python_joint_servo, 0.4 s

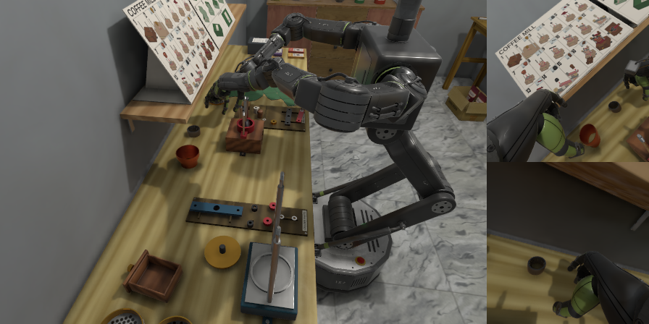R joints 90 31 -111 88 39 -50 107, 632 -111 89, 21 25 -95, 95 -28 13, 45, tips 15 6 125, 15 88 125, 7 43 74, -10 40 66, -22 39 60. L joints 117 50 -115 121 41 -50 80, 541 135 272, 40 -11 -91, -88 24 -41, 54, tips 15 0 125, 15 -94 125, 6 -44 74, -10 -40 66, -22 -39 60. Torso joints 353. Base. Camera 361 976 760, 10 -74 -66, -99 -14 0
right.servo_j([1.565, 0.534, -1.939, 1.533, 0.675, -0.870, 1.860])
right.gripper.move(0.045)
right.move_thumb(0.015, 0.006, 0.125)
right.move_index(0.015, 0.088, 0.125)
right.move_middle(0.007, 0.043, 0.074)
right.move_ring(-0.010, 0.040, 0.066)
right.move_little(-0.022, 0.039, 0.060)
left.servo_j([2.043, 0.872, -2.004, 2.108, 0.716, -0.870, 1.405])
left.gripper.move(0.054)
left.move_thumb(0.015, 0.000, 0.125)
left.move_index(0.015, -0.094, 0.125)
left.move_middle(0.006, -0.044, 0.074)
left.move_ring(-0.010, -0.040, 0.066)
left.move_little(-0.022, -0.039, 0.060)
torso.move(0.353)
base.move(0.000, 0.000, 0.000)

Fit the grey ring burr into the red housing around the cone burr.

right.servo_j([1.460, 0.219, -1.895, 1.027, 0.928, -0.849, 1.759])
right.gripper.move(0.044)
right.move_ring(-0.010, 0.041, 0.065)
right.move_little(-0.021, 0.039, 0.060)
left.servo_j([2.030, 0.873, -2.006, 2.112, 0.697, -0.870, 1.415])
left.move_thumb(0.016, 0.000, 0.125)
left.move_index(0.016, -0.095, 0.125)
left.move_little(-0.021, -0.039, 0.060)
torso.move(0.358)
